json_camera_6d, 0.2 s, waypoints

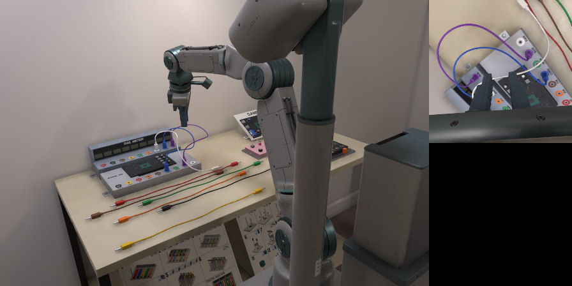R -102 -76 1189, 4 80 60, -3 60 -80, 22. Base. Camera 570, -5 -92 -39
{"arm": {"position": [-0.102, -0.076, 1.189], "rotation": [0.999, -0.010, -0.050, -0.034, 0.602, -0.798], "gripper": 0.022}, "base": [0.000, 0.000, 0.000]}

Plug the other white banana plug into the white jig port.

{"arm": {"position": [-0.076, -0.065, 1.179], "rotation": [0.987, -0.162, 0.010, 0.104, 0.582, -0.806], "gripper": 0.022}, "base": [0.000, 0.000, 0.000]}
